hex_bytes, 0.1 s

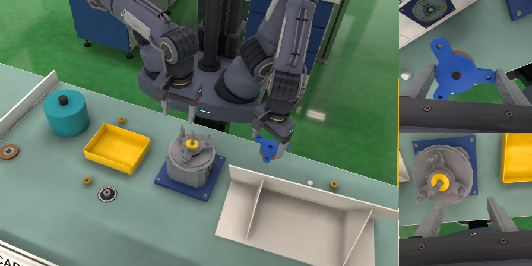R -25 701 695, 0 100 1, -93 0 36, 62. L 236 805 687, -1 100 0, -63 0 78, 85. Base. Camera 916, 3 74 67, 100 -4 0

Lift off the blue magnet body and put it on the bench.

84573E8228008008006F17BE7D18F180080080050D800800800
